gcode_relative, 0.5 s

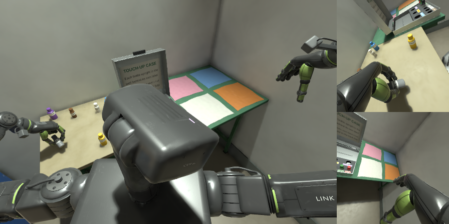R 313 -449 1198, 0 0 -100, 100 0 0, 96, tips 15 -12 123, 21 106 124, 4 106 125, -13 107 122, -28 104 102. L 350 495 863, -8 -5 -100, -81 58 4, 20, tips 15 -28 124, 24 -63 125, 6 -64 125, -10 -43 56, -22 -42 51. Base. Camera -129 -58 1497, 73 1 -68, 1 -100 -1

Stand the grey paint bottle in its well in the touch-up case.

T1 G91 G1 X-0.3 Y-0.3 Z0.0
T2 G91 G1 X9.6 Y-3.7 Z0.4 A13.6 B-10.3 C2.7 S5.5
